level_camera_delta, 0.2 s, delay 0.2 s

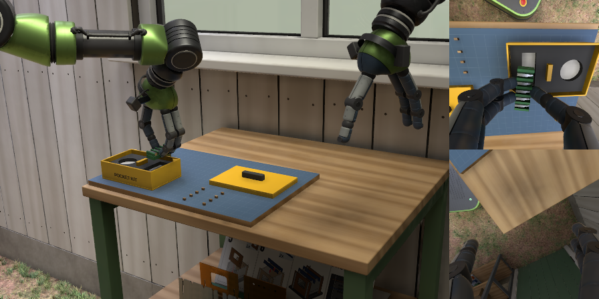R 242 248 865, 0 100 0, 87 0 49, 126, tips 0 -75 146, 12 74 147, -12 74 147. L -147 349 1122, -3 100 8, -77 -8 64, 17, tips 0 16 145, 12 -17 147, -12 -17 147. Base. Camera 1237, -1 31 95, 100 4 0

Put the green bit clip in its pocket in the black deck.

R500500500500500500500 L484505495500489501485t500491497i500507497m500507497 B500500500
